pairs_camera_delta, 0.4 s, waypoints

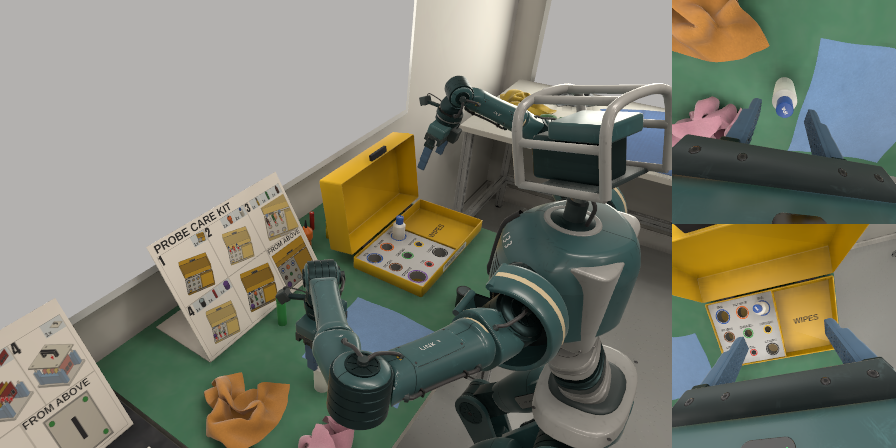R 264 -185 1489, -21 71 67, 57 -47 67, 98. L -28 271 1121, -1 83 56, 59 -45 67, 56. Base. Camera 1753, 0 -83 -56

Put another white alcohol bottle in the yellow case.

R: position x=+0 y=+0 z=+0 | L: position x=+1 y=+35 z=+24 rotation rx=+0.4 ry=+0.0 rz=+0.1
